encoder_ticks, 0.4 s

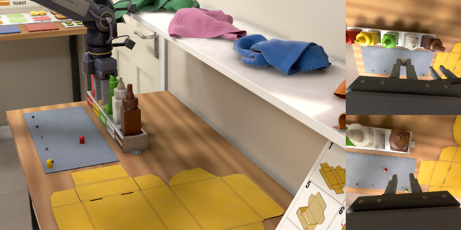R joints -10 34 -1 91 -22 60 11, 501 -165 171, 0 0 -100, 18 -98 0, 31. L joints -43 56 -30 56 6 80 22, 552 -29 240, 1 0 -100, 0 -100 0, 14. Torso joints 572. Base. Camera 160 -1517 678, 35 86 -37, 93 -38 0
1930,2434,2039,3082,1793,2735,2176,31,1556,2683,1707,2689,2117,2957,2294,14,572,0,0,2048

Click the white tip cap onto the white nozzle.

1959,2347,2033,3351,1730,2562,2116,31,1600,2793,1726,2518,2133,3011,2313,0,572,0,0,2048
